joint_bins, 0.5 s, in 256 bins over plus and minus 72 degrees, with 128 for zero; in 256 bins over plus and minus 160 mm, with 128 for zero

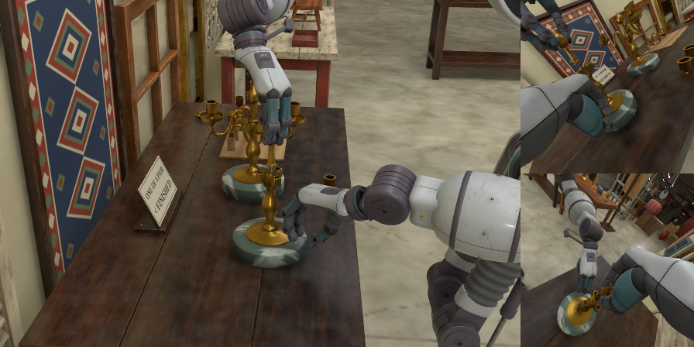R joints 95 15 -95 98 107 -55 -43, 506 218 271, 0 -1 -100, -45 89 0, 19, tips 22 37 153, 30 78 155, 6 74 154. L joints -20 35 4 127 49 -35 -21, 428 263 65, 32 -18 -93, -82 45 -37, 14, tips 21 -41 153, 30 -75 154, 6 -75 155. Torso joints 548. Camera 371 1400 741, 12 -90 -43, -99 -14 1

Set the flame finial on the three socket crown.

128 128 128 128 128 128 128 10 128 128 128 128 128 128 128 128 128 128 128 128 128 128 128 128 29 128 128 128 128 128 128 128 128 128 128
